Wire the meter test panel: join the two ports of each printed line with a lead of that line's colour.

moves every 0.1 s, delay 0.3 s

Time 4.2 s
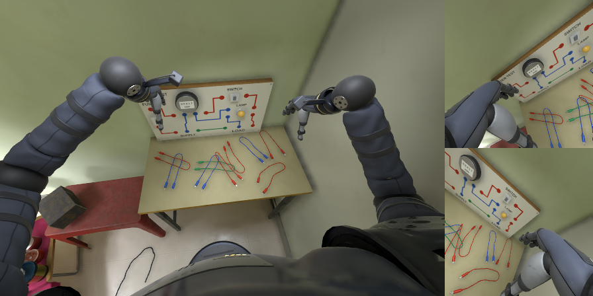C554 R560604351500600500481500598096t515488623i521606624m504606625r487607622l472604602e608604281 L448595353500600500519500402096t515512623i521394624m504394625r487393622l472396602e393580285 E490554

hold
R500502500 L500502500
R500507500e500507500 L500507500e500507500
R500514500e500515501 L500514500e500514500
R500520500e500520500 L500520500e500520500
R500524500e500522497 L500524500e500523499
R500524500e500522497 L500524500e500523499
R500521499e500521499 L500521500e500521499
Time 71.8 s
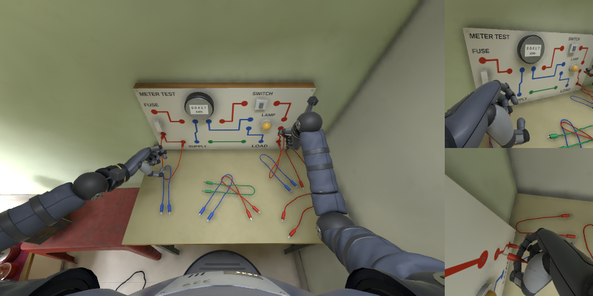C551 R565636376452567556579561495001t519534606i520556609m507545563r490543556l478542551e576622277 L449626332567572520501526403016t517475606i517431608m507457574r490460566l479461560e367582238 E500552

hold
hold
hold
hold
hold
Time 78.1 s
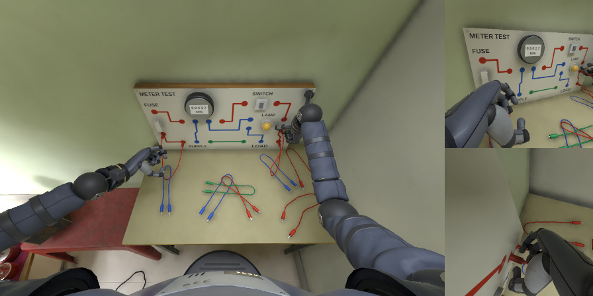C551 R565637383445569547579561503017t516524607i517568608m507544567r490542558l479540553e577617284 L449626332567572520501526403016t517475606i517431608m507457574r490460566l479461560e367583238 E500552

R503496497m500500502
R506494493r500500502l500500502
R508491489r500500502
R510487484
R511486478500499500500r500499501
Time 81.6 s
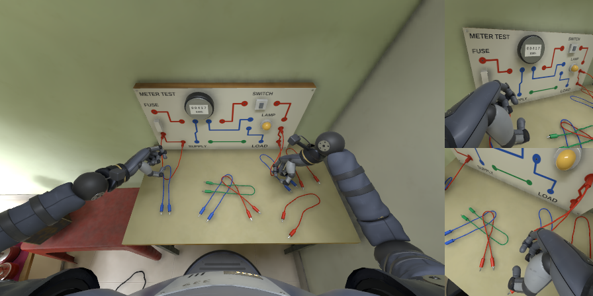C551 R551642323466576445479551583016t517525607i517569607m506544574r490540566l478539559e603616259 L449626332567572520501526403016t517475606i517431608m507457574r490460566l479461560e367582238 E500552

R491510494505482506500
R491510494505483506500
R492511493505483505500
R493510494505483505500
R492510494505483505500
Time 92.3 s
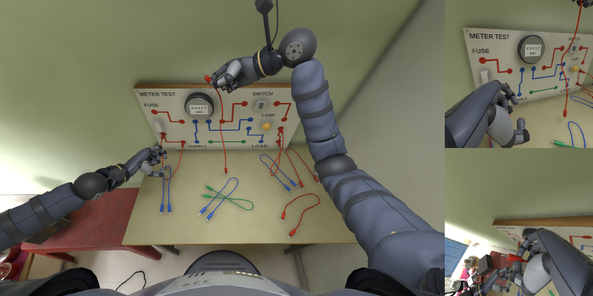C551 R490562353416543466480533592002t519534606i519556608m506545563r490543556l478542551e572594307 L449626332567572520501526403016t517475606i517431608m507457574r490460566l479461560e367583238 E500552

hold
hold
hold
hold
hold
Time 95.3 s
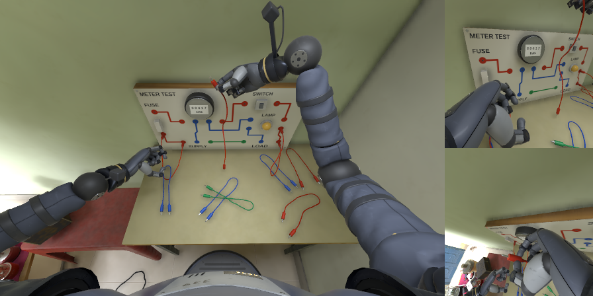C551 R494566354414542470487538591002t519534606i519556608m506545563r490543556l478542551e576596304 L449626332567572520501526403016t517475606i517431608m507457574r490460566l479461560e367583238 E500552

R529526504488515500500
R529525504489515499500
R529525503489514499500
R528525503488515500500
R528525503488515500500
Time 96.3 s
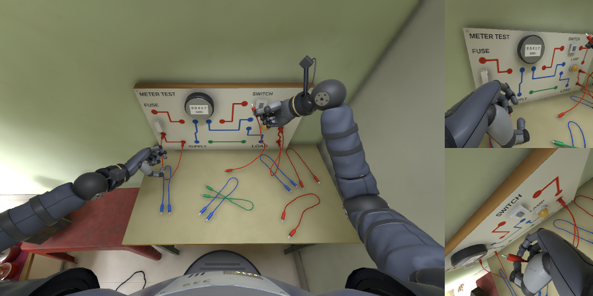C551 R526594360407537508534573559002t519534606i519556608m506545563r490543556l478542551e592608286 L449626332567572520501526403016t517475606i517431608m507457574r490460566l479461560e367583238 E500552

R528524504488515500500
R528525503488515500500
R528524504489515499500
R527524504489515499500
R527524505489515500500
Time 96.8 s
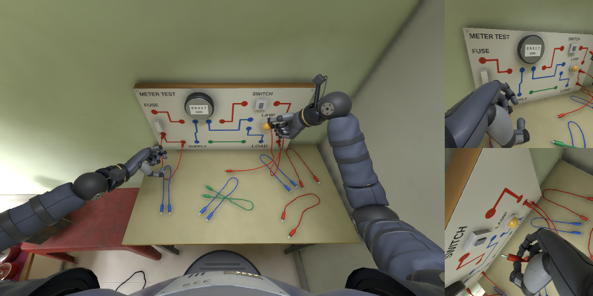C551 R540606362411540524546582533002t519534606i519556608m506545563r490543556l478542551e596611279 L449626332567572520501526403016t517475606i517431608m507457574r490460566l479461560e367583238 E500552

R525522508489514500500
R521519513490513500500
R516515519492511499500
R512511521493509499500
R508507517495506500500
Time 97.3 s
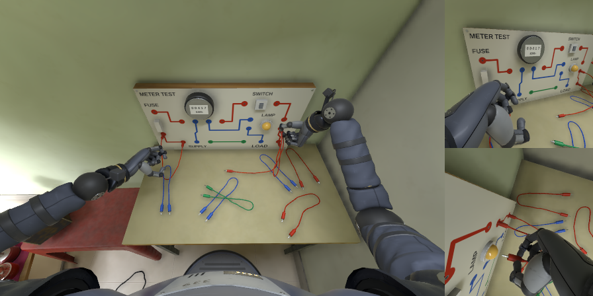C551 R557621366421548539551586499002t519534606i519556608m506545563r490543556l478542551e597611277 L449626332567572520501526403016t517475606i517431608m507457574r490460566l479461560e367583238 E500552

R505504511497504500500
R503501505
R501500501
hold
hold
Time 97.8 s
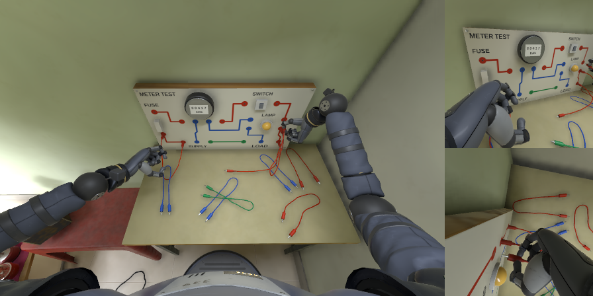C551 R562626375427552544550585483002t519534606i519556608m506545563r490543556l478542551e595608284 L449626332567572520501526403016t517475606i517431608m507457574r490460566l479461560e367583238 E500552

R499499502
R499499504
R499499506
R500500507
R500499507
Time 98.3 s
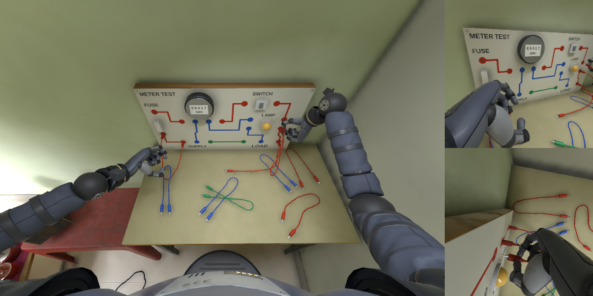C551 R562626376427552544551585484002t519534606i519556608m506545563r490543556l478542551e594608284 L449626332567572520501526403016t517475606i517431608m507457574r490460566l479461560e367583238 E500552

R501499506t502508496
R502498504
R503497502
R505496502
R505495502
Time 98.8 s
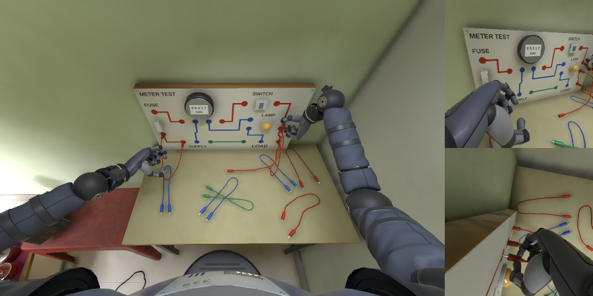C551 R562625379427552544551585484002t520534606i519556608m506545563r490543556l478542551e593607287 L449626332567572520501526403016t517475606i517431608m507457574r490460566l479461560e367583238 E500552

R505496503
R504498502
hold
hold
hold
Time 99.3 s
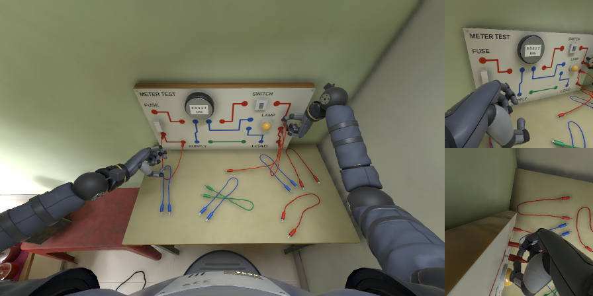C551 R564623380427552544551585484001t519534607i520556608m506545563r490543556l478542551e593606288 L449626332567572520501526403016t517475606i517431608m507457574r490460566l479461560e367583238 E500552

hold
hold
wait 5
R502500501t502510495i501491494
R503500501t502516492i502486491r500500501l500500501
R503500503t502518489i503484489
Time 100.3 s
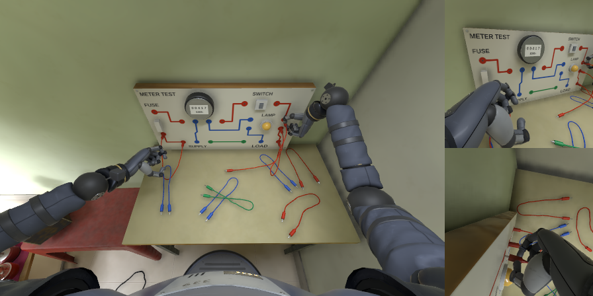C551 R564623380427552544551585484001t520534607i520556608m506545563r490543556l478542551e594605288 L449626332567572520501526403016t517475606i517431608m507457574r490460566l479461560e367583238 E500552

R503501504t502519489
R502501505t503519489r499500499
R502501506
R502501506l500500499
R502500506
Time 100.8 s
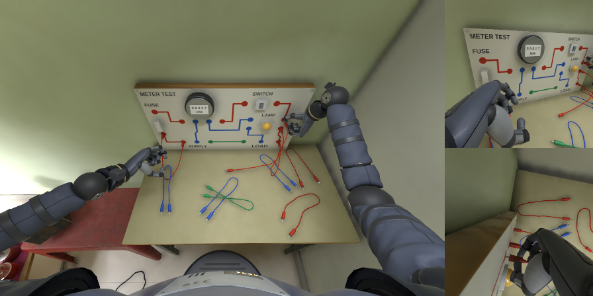C551 R564623381427552544551585484001t518534607i519555608m506545563r490543557l478542551e594605289 L449626332567572520501526403016t517475606i517431608m507457574r490460566l479461560e367583238 E500552

R502500507
R502500509
R502501509
R502501509
hold
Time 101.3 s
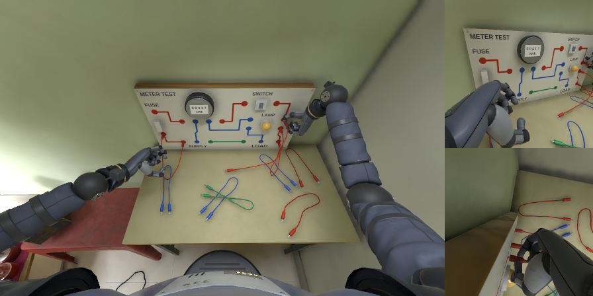C551 R564623383427552544551585484001t517534606i519556608m506545563r489543556l478542551e593604291 L449626332567572520501526403016t517475606i517431608m507457574r490460566l479461560e367583239 E500552

hold
hold
hold
R501500502
R500500499
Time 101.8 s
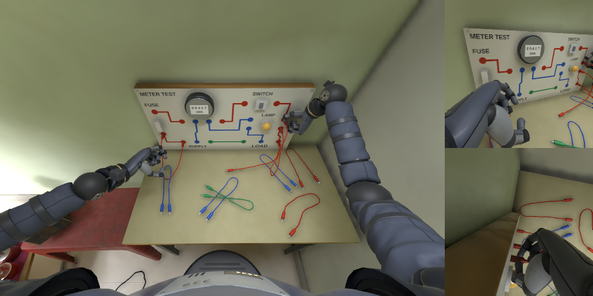C551 R564623384427552544551585484001t516534606i519556608m506545563r489543556l478542551e593604291 L449626332567572520501526403016t517475606i517431608m507457574r490460566l479461560e367583238 E500552

R500500499t507519489i504484490
hold
hold
Rt503510495i502491496 L506503502499500501500
R501500500t499500500i500499500 L513507505498499502500
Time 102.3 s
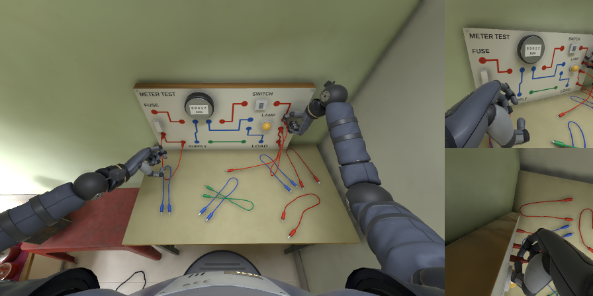C551 R564623383427552544551585484001t517534607i519556608m506545563r489543556l478542551e593604290 L449626332567572520501526403016t517475606i517431608m507457574r490460566l479461560e367583238 E500552

R502500499t500498500i500501500 L523513509497497504500
R503498498t500497501i499503500 L532519511496496505500
R506496495t500496500i499504499 L538523513495496506500
R509493491t500493500i499510499m500499503r500499502l500499501 L541524514495496507500e542548524
R512492486t500493499i499511499m500500506r501497503l501498505 L542524514495496508500
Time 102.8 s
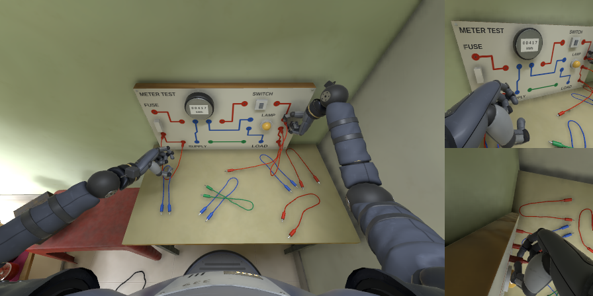C551 R565623382427552544551585484002t517533607i519557609m506545563r489543556l478542551e593604290 L454630334564574519502523403016t517475606i517431608m507457574r490460566l479461560e371592240 E500552

R513491481t500496499m500500506r500498506l501499504 L542525514495495507500
R513492473501500502500i500503500m500500506r500499504l501498504 L541526514495495507500
R511494466502499504500m500499505r500500503l501499504 L539527514494495506500
R506500459504498507500m500499504r500500502l501499504e517515459 L539526513494495506500
R500507455506497510500m500500503r500500502 L540524513495495506500
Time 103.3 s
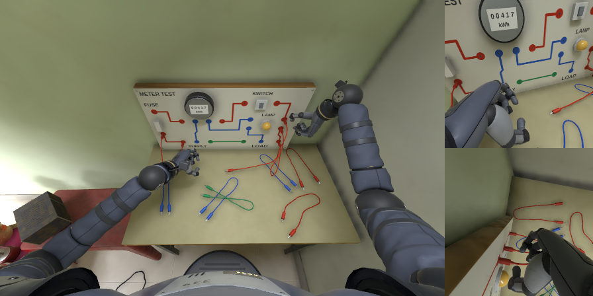C551 R570618375427552544550585484017t517525606i517569608m506544569r490540560l478540555e597605286 L478645342552584515508513401016t517475606i517431608m507457574r490460566l479461560e395617252 E500552

R497512453508496510500r500500502 L539521513495496506500
R495514452508495508500r500500502l500500501 L535520512495496505500
R494515455507495505500r500500502 L527522510496496504500e534502514
R495516459506495503500r500500502 L520523507497497503500e525501510
R496512470505496502500 L512519504498498502500e517501505
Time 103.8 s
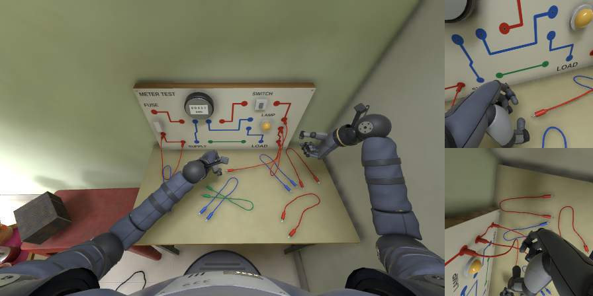C551 R572620354419538545539592494016t517525606i517569608m506544574r490540564l479539559e604614262 L496657349542590510515504401016t517475606i517431608m507457574r490460566l479461560e422627263 E500552

R498508481503498501500 L507512502499499502500
R499504492 L503506501500499501500
R499502498500499500500
hold
hold
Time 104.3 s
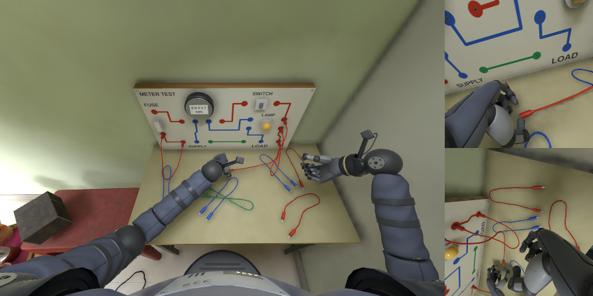C551 R570627335414528543534594506016t517525606i517569608m506544574r490540566l479539559e603620238 L507668352536593507519500402016t517475606i517431608m507457574r490460566l479461560e435628268 E500552

L499503500500502500500t500496500i500505500
L499508500500504500500t500495500
L499513501500505500500i501505500
L499515501500504500500t501497500i501505500
L500513500500503500500i501505500
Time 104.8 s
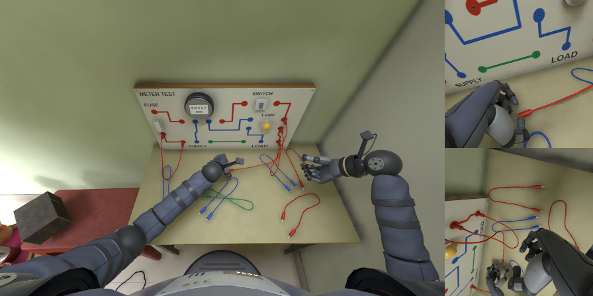C551 R569627335414528542534594506016t517525606i517569608m506544574r490540566l479539559e603620238 L506669352537593507518500402013t517473606i517433608m507457574r490460566l479461560e435628268 E500552

L501509499t500499500i500505500
Lt500498500i500505500
Lt500497500i501505500
Lt500496500i501505500
L500502500t500500499i500501499
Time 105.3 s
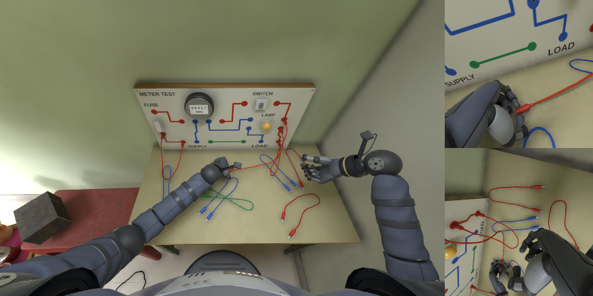C551 R569627335414528542534594506016t517525606i517569608m506544574r490540566l479539559e603620238 L506675353537593505512500401005t518469606i518441608m507457574r490460566l479461560e434627268 E500552

Lt500497498i500503497m500500499r500500499l500500499
Lt501494497i501506496m500500497r500500497l500500497
Lt500493497l501500497
R498499500 L499500500t500493497i501508497m500500497r500500497
R495498502501497500500 L500499500m500500497r500500497l501499497
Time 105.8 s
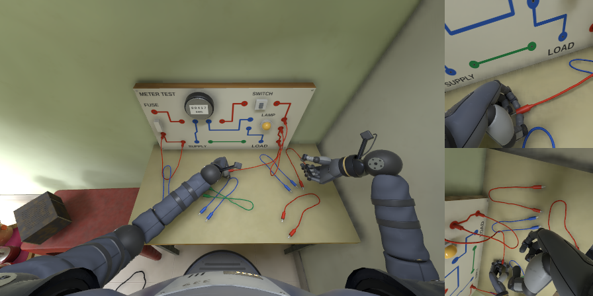C551 R569627335414528542534594506016t517525606i517569608m506544574r490540566l479539559e603620238 L507675353537593505512500401002t518467606i519444607m507457573r490460566l479461559e434627268 E500552

R489497504501493499500 L500495500t500496499i501506498m500500497
R481497505501488498500 L500489499500502499500t500498499i501504498m500500497r500500497
R474496506502485497500 L500481499500504499500m500500497r500500497l500500498
R470495508502483497500 L501473498500507500500r500499498
R468495508502482497500 L502467496500511500500m500499498l500499499e484490515
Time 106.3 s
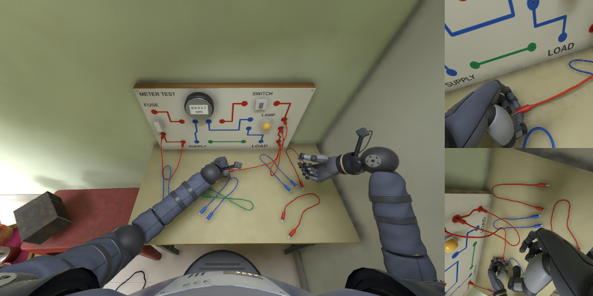C551 R567626336412528538534594509016t517525606i517569608m506544574r490540566l479539559e603620240 L506674352537593505512500401001t518466606i518444608m507457569r490460561l479460555e434627268 E500552

R467496508502482497500 L504462492499514500500
R464498509503482497500 L505460489499516500500i501505497r499499499l500499499
R460501510503482497500 L507461486500517500500t501496498i501506497m500499499
R456504510502482497500 L507464486500517500500m500499498r500499498l500499499
R455506509502482497500 L507469487500517500500t501495497i501507496l500499499
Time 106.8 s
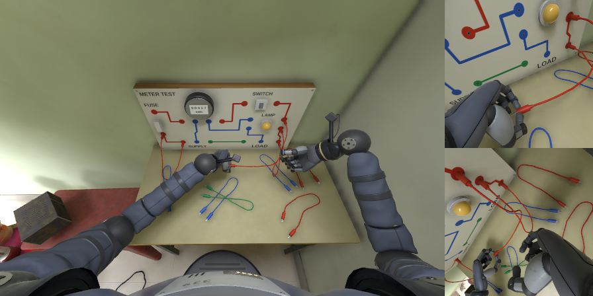C551 R549624339406533507534591525016t517525606i517569608m506544574r490540566l479539559e603618255 L508657349537593497493500400001t518466606i519443608m507456565r490459559l479459553e427624273 E500552

R458507506502483497500 L506473489500517500500t500494497i501508496r500499499
R465508501502485497500 L505477490499516500500t500496498i501506497r499499499l500500499
R473508497502487498500 L505480491499514499500t500497498i501505497
R482506496502491499500 L504486493500509499500t500498499i501504498r500499500
R491504497501495499500 L502492496500505500500m500501501l501500501
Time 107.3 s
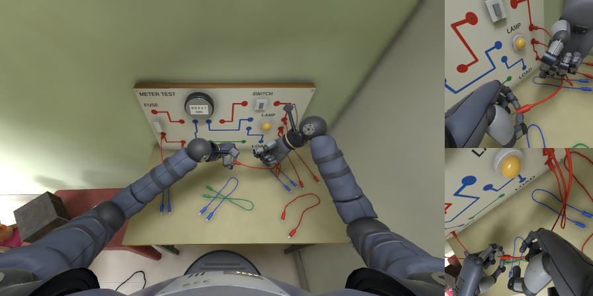C551 R526627341410538477528588539016t517525606i517569608m506544574r490540566l479539559e593617272 L511640342534593486462500407001t518466606i519444608m507455563r490458557l478458552e421617281 E500552

L501496498r500500501
R499500500 Lm500501502
hold
hold
hold
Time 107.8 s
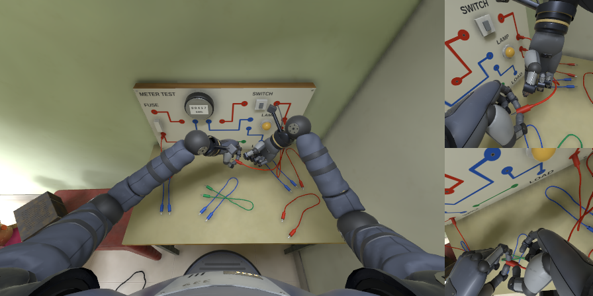C551 R519630340415541468525587544016t517525606i517569608m506544574r490540566l479539559e588617276 L513634339533593482451500413001t518466606i519444608m507456564r490457557l479458552e420614285 E500552

hold
hold
hold
hold
hold
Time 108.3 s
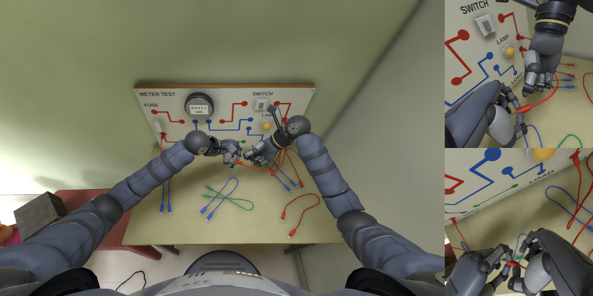C551 R519630340414541468525587544016t517525606i517569608m506544574r490540566l479539559e588617277 L513634339533593482451500413001t518466606i519444608m507456565r490458557l479458552e420614285 E500552

hold
hold
R497502498498500499500t500504500i500496500
R494504495496501498500t500505500i500495500
R490506492495502498500i500495500
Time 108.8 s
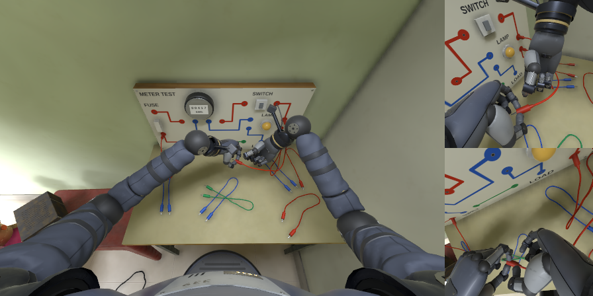C551 R519630340414541468525587544016t517525606i517569608m506544574r490540566l479539559e588617276 L513634339533593482451500413001t518466606i519444608m507456565r490458557l479458552e420614285 E500552

R489506490495502498500i500495500
R492505491i501495500
R496504493t500501500i501495500
R498502496t500503500i501495500 L500500500
Rt500504500i500495500
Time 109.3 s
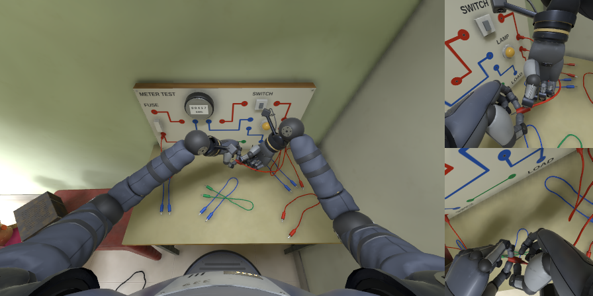C551 R515632336415541467528589537008t517530606i518563608m506544574r490540566l479539559e586618276 L513634339533593482451500413001t518466606i519444608m507456565r490458557l479458552e420614285 E500552

R500500500499500500500t500504500i499500500
Rt500504500i500501500
Rt501501499i501496498
Rt501504497i502492497m500500497r500500498l500501498
Rt501506496i502490495r500500497l501500497
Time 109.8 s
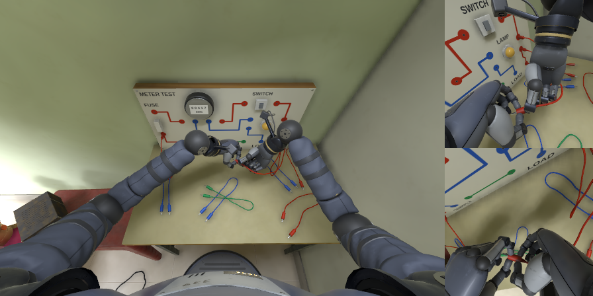C551 R514633335415541467528589536003t517533607i518559608m506544574r490540566l479539559e586619275 L513634339533593482451500413001t518466606i519444608m507456565r490458557l479458552e420614285 E500552

Ri501491496m500500497l501501497
Rt501507497m500500497r500500497l501501497
Rm500500497r500500497
Rm500500497l500500498
Rt500508497m500500497r500500497l500500498 Lr500500501
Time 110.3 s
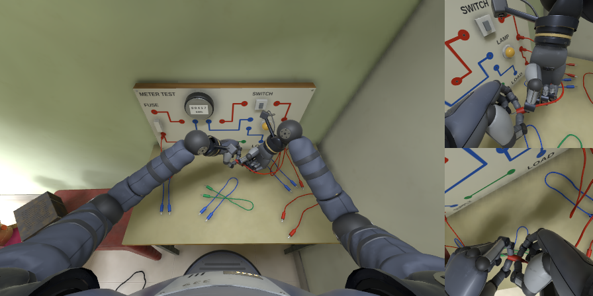C551 R514633335415541466528589536001t518534606i519556608m506544571r490540563l479540556e586619276 L513634339533593482451500413001t518466606i519444608m507456565r490458557l479458552e420614285 E500552

Lt500499499i500502499
Ri502491495m500500497r500501497l500501498 Lt500501500i500499500r500500499
Lt500502500i500498500r500500499
Rt501508496m500500497l500501498 Lt500503500i500497500
Rm500501498r500501499 Lt500504501i500496500
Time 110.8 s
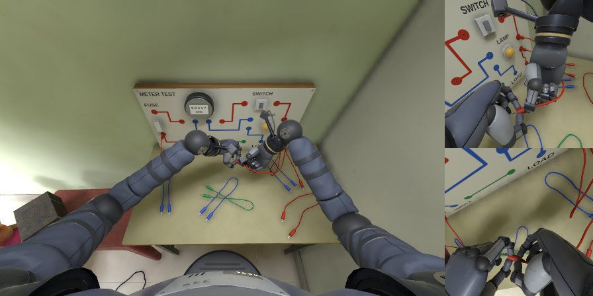C551 R514633335415541467528589536001t518534606i518556608m506544567r490540559l479540553e586619276 L513634339533593482451500413001t518466606i519443608m507456565r490458558l479458552e420614285 E500552

Lt500508500i499490499m500500503r500500502l500501502
Lt499509501i498491499m500501506r500501504
Rr499501499 Lt500504500m500500506l501502503
Lm500500505l500501503
Lt500498499i500499500m499500503r500500502
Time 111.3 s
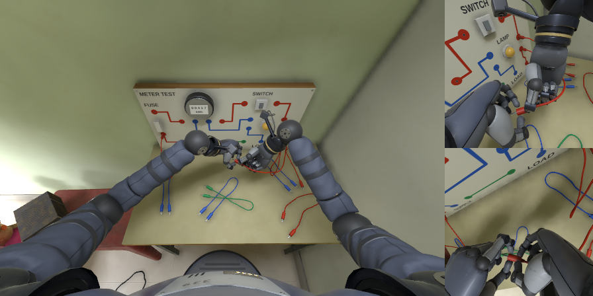C551 R514633335415541467528589536001t518534606i519556608m506545563r490541557l478541551e586619276 L513634339533593482451500413013t517474607i518435608m507456567r490458558l478459553e420614285 E500552

L499499500m499500502r500500502
L498497501r500500502l500500502
L494492503m500500501r500500502
L490487505r500500502
R503499499500501500500 L483486504500498499500l501500501
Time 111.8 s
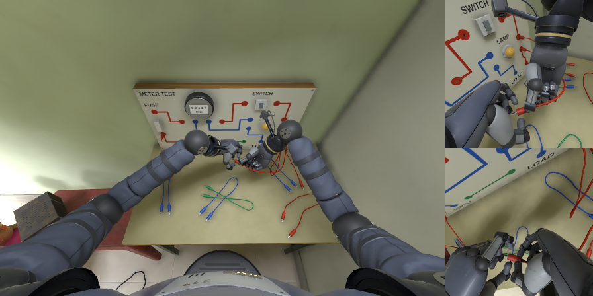C551 R514633335415541467528589536001t518534606i519556608m506545563r490542556l478541551e586619276 L512634339533593482451500413016t517475606i517431608m506457573r490459563l478460557e420614285 E500552

R507498497500503501500 L474487501499496497500r500501501l501500501
R515494497500507501500 L464490498498494495500r500501501e468496484
R522488499499512502500 L456493494498491493500l500501501e460497475
R526481506498515503500 L452494491498490492500r500500501e458497466
R525476515498516503500 L450495490499490492500e458495461
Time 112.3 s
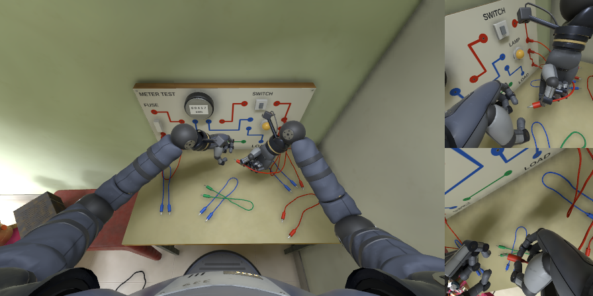C551 R516632334414540469529589535001t518534606i519556608m506545563r490542556l478541551e587619274 L503628341536591483455501411016t517475606i517431608m506457574r490459565l479460559e414612284 E500552

R524473520498517503500 L450497491501489492500e459491457
R522474521498518504500 L451500491503489491500
R520475520498518504500 L452502490505489491500
R519478519498518503500 L452503490508489491500
R520480519498519503500 L454503491509489491500
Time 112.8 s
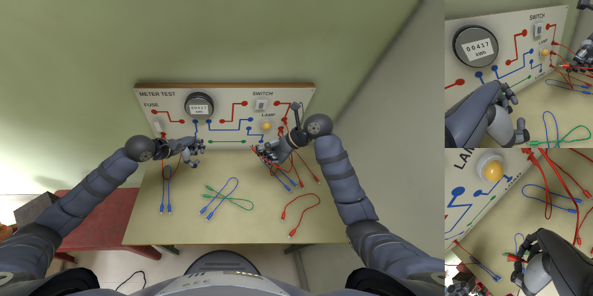C551 R528622341407535492533591524001t518534606i519556608m506545563r490542556l478541551e592618271 L480625337551586489472505404016t517475606i517431608m506457574r490460566l478461560e392609266 E500552

R520483519498519504500 L457504492508489491500
R520484520498518504500 L466503493507491493500
R521484521499518503500 L478502496505494496500
R520485524499517503500 L489501498502497498500
R517487527498515503500 L496501500
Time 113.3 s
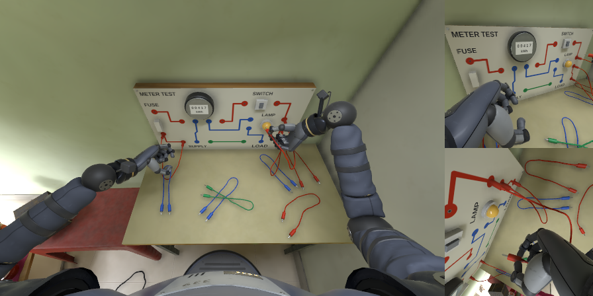C551 R541609354408528527531595507001t518534606i519556608m506545563r490542556l478541551e594616274 L453626332565574515496522403016t517475606i517431608m506457574r490460566l478461560e375597238 E500552

R513490529498512502500 L499501500
R508494528499510502500
R504497523500508501500
R502498516500505500500
R501498508
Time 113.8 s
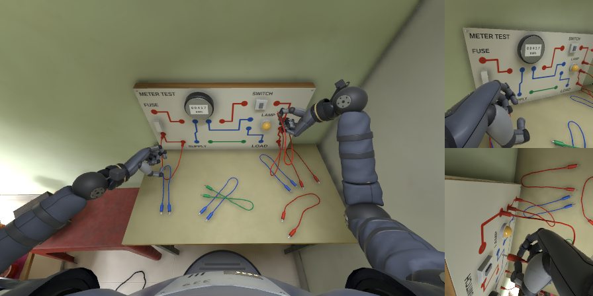C551 R550602369417525550527596496001t518534606i519556608m506545563r490542556l478541551e592612281 L448626331567572520501525403016t517475606i517431608m506457574r490460566l478461560e372593232 E500552

R501499503500501500500
hold
R500500499
hold
hold
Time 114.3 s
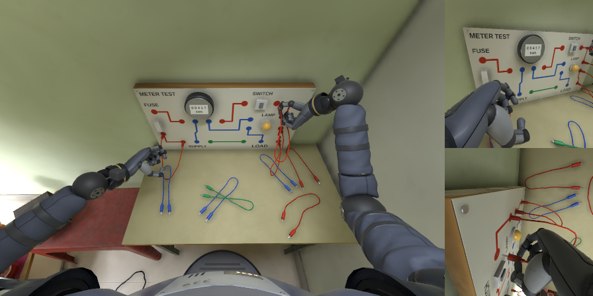C551 R551601376420525555526596494001t518534606i519556608m506545563r490542556l478541551e590610285 L448626331567572520501525403016t517475606i517431608m506457574r490460566l478461560e372593232 E500552

hold
hold
hold
hold
hold
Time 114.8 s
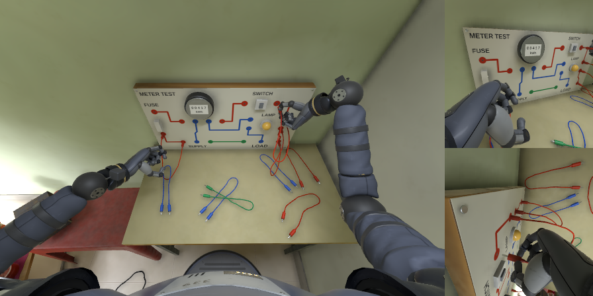C551 R551601375420525555526596495001t518534606i519556608m506545563r490542556l478541551e590610285 L448626331567572520501525403016t517475606i517431608m506457574r490460566l478461560e372593232 E500552

hold
R500500502500498500500
R499500505500497500500
R499500507500497500500
R499501507500497500500
R499501507
